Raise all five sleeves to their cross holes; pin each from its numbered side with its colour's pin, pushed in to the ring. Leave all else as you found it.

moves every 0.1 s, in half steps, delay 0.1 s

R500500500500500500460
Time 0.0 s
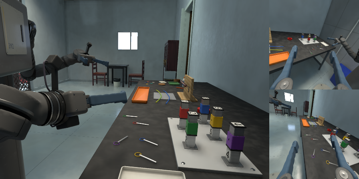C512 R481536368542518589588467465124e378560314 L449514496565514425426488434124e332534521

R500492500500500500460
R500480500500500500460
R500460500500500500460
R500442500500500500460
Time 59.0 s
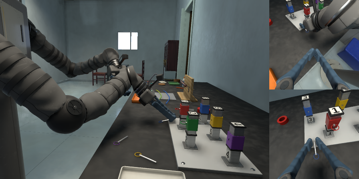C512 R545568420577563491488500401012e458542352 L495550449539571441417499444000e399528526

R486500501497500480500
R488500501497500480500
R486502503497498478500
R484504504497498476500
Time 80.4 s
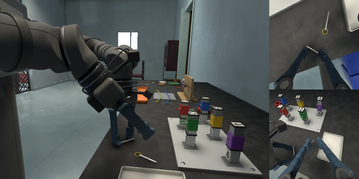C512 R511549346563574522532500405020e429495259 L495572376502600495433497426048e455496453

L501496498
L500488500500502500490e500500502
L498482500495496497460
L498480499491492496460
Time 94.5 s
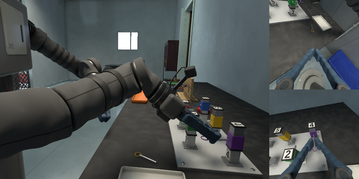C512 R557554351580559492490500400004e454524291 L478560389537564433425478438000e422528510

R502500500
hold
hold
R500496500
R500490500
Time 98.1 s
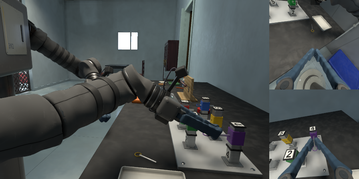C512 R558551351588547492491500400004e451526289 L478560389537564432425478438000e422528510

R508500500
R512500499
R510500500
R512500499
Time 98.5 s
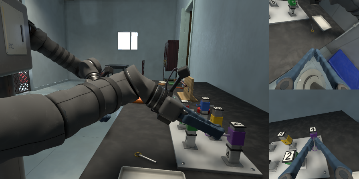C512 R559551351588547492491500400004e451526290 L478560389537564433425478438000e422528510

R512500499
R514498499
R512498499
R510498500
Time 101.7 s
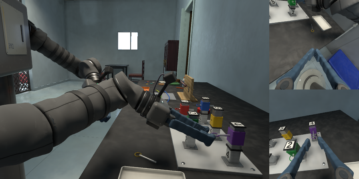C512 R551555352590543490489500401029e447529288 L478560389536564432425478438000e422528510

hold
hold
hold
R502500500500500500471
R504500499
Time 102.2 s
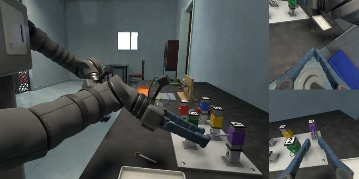C512 R549555352590542490489500401029e446530288 L478560389537564432425478438000e422528510

R508500498
R512500499
R514500499
R514500499
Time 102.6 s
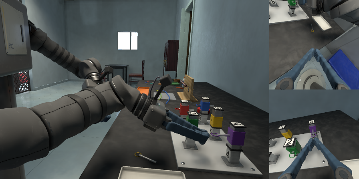C512 R551555352590542490489500401000e447530289 L478560389537564432425478438000e422528510

R512498499
R512498499
R512500499
R514500497
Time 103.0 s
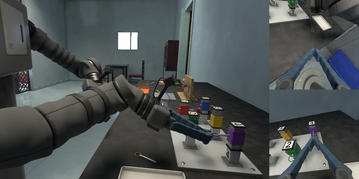C512 R553555352590542490489501401000e447529289 L478560389537564432425478438000e422528510

R516500496
R518500496
R520500497
R522500497
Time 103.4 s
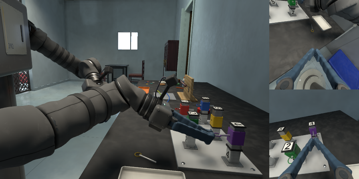C512 R555555352590542490489501401000e448529290 L478560389537564432425478438000e422528510

R518500498
R518500496
R518500496
R518500496
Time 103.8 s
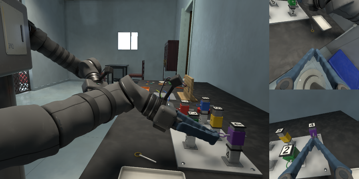C512 R557555351590542490489500401000e449529290 L478560389537564433425478438000e422528510

R516500498
R514500499
hold
R506500499
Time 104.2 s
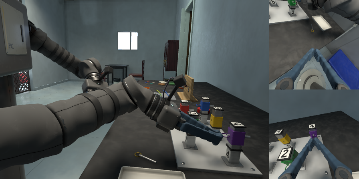C512 R559555351590542490489501401000e450529291 L478560389537564433425478438000e422528510

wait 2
R490498500498500500520
R474496502
R444492507
R418490509500500502524
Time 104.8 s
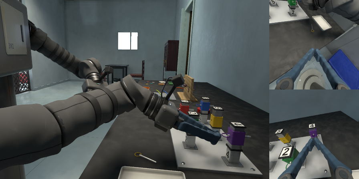C512 R555555351590542490489500401015e449529290 L478560389537564432425478438000e422528510

R396494510504504507500
R385500510504508516500 L501500498
R393512506506514525500 L510502489498498500500
R410520502508518533500 L521504477494496501500
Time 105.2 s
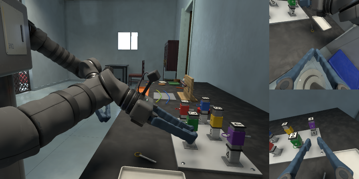C512 R537554353586549488485501401024e442532288 L479560389537564432425478438000e422528509

R428528500511520537500 L543510453489494505500
R438532500509522539500 L562514430485490506500
R442534499509520541500 L578516412481488508500
R446534498509520541500 L584518402479486509500
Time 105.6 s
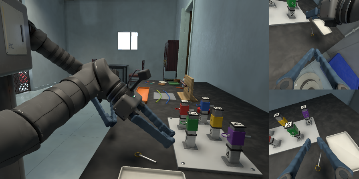C512 R525559353572567482474503404024e440539294 L488562379538560429428470437000e426533499

R448530498509520539500 L587518404479486509500
R454528498508518535500 L582518409479486507500
R463522500506514527500 L564514430484488504500
R475516500504510518500 L544510451488492503500
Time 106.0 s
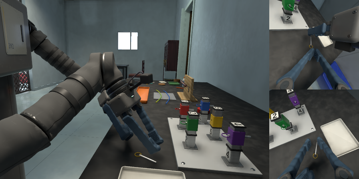C512 R517564353554582480464501407024e439546303 L502565363540553425435459436000e430537481

R485508499502506510500 L525504474
hold
L503500495
hold
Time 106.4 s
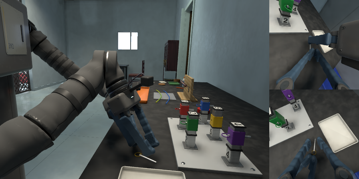C512 R516565352550584479461500408024e439547305 L505565360541552425436457436000e430538477

hold
hold
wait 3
R506508499 L503510495
R509514496 L506520490500498500500
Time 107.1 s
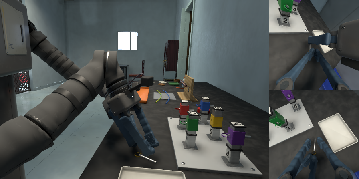C512 R516565352550584479461500408024e439547305 L505566360541552425436457436000e430538477

R513524495498500500500 L506528488
R513530495498500500496 L504528493
R515530501 L503520497
R516524507
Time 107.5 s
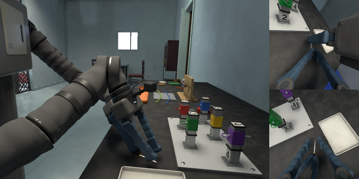C512 R518570352550584478461499408024e439546304 L506570358542551425437457435000e429540474

R515514513
R514508515
hold
R505504505500500500480
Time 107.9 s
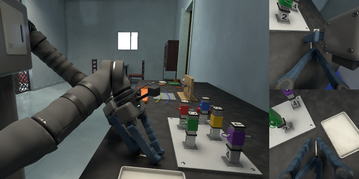C512 R520572354550584478461499408019e441546306 L506570358542551425437457435000e429540474

hold
hold
hold
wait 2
L499494502
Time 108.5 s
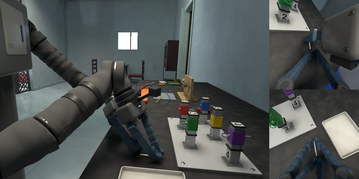C512 R521572354550584478461499408004e441546306 L506570358542551425437457435000e429540474

L496484509e506490517
L488472527
R500498500 L479466550502502500500
R500488500 L479466577507508496500
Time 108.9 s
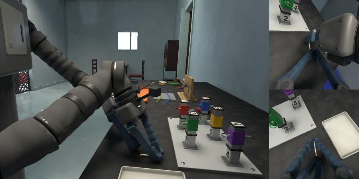C512 R521572354550584478461499408004e441546306 L504566362542552425437458435000e430538479

R503476505500498498500 L481466595514512491500
R518464525499494496500 L486466610522518487500
R534460550498488492500 L491466619525520486500
R553468576497482488500 L494466625527524485500
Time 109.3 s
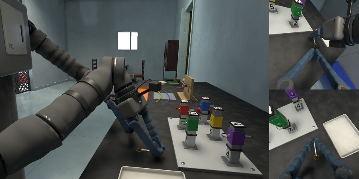C512 R523567357552583480464500407004e444546309 L501561379540557428429469437000e430530496

R563478596496478484500 L494466625527524485500
R570486605496474482500 L494466625527524483500
R571490611496472482500 L494466625527524483500
R567494604498474482500 L493468619527522485500
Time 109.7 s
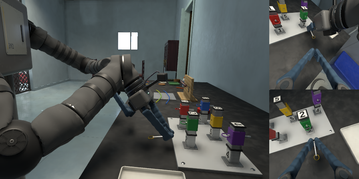C512 R534564374561578485477499403004e453542317 L500555401536564432419486443000e428517513

R561498593498476484500 L494470608526520488500
R544510564499482488500 L495476583520516489500
R525520537 L497484558513512493500
R509520514 L499492531
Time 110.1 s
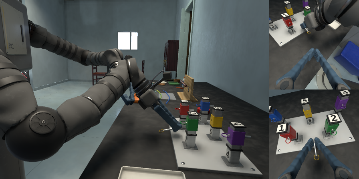C512 R542565387568573491487499401004e459539322 L499550416535570437413499450000e425507523

L501496514
R500504500
L500500502502500500500
L500500500
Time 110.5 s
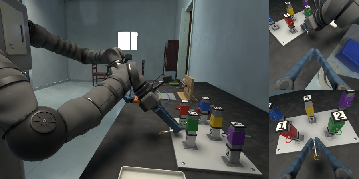C512 R543566388568572492488500401004e459539322 L499550418534570438413500452000e424506524

hold
hold
hold
R500504500
R500508498500500498500
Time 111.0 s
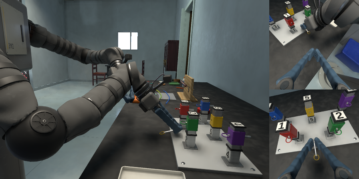C512 R543567388568572492488500401004e459539322 L499550418534571438413500452000e424506523

R500512498
R498512499501500496500
hold
R500504500500500498510
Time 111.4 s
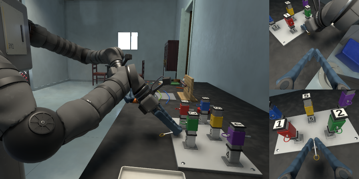C512 R542568387570571492488500401004e458540321 L499550418534571438413500452000e424506523

R500500500500500500506
hold
hold
hold
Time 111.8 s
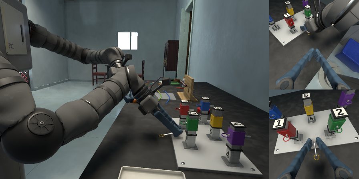C512 R542568387570571492488500401012e458540321 L499550418534571438413500452000e424506523

R498500500499500496500
R494498501500500490500
R486498501498500482500
R482496502496500474500
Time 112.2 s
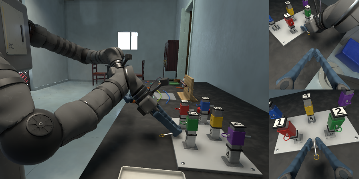C512 R542568387573568491488500401012e457540320 L499550418534571438412500452000e424506523

R482496502496500474500
R484496502496500474500
R486500501497500476500
R484502502497500476500
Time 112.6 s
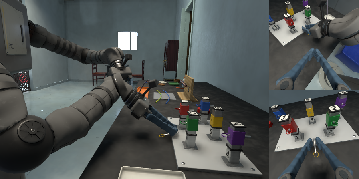C512 R539568388582556490488500401012e453543318 L499550418534571438412500452000e424506523

R484504504498498476500
R482506504498498476500
R486506501498500476500
R488508501497500478500
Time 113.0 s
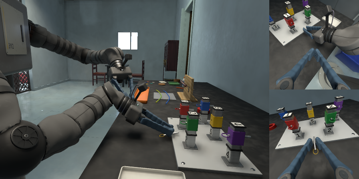C512 R536569388590543490488500401012e450544316 L499550418534571438413500452000e424506523

R492510500498500482500
R494510501497500486500
hold
R498504500499500496500
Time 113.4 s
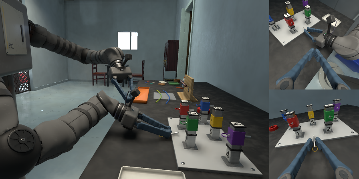C512 R535570388593535489488500401012e448546316 L499550418534571438413500452000e424506523

hold
R500500500
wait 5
R500500500500500500488
hold
hold
hold
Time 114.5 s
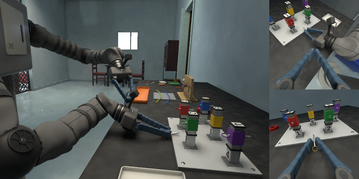C512 R535570388593535489488500401007e448546316 L499550418534571438413500452000e424506523

hold
hold
R500494500
R500484500
R502470500501500506500
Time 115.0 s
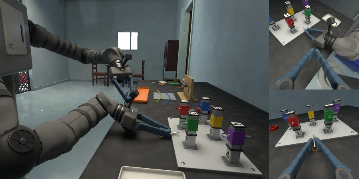C512 R535569388593535489488500401004e448546316 L499550418534571438413500452000e424506523

R503460497501500514500
R509454496503500524500
R518452496503502530500
R538454495503502532500
